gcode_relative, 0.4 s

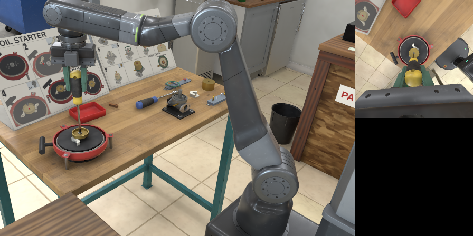R 576 265 230, 1 0 -100, -68 -73 0, 31. Base. Camera -216 750 669, 56 -66 -50, -73 -68 8

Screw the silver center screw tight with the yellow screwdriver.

G91 G1 X3.5 Y1.2 Z-0.1 A-0.2 B0.0 C-49.1 S21.8
